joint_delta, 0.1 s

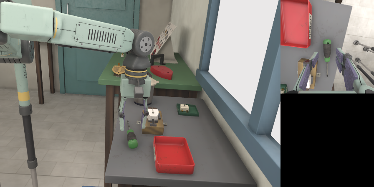R joints 58 109 -92 117 -74 80 120, 657 8 780, 0 0 -100, -89 -46 0, 52. Torso joints 546. Base. Camera 879 -623 1123, -29 89 -35, 94 33 6

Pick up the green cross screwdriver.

R501500501501500500498500 B500500500
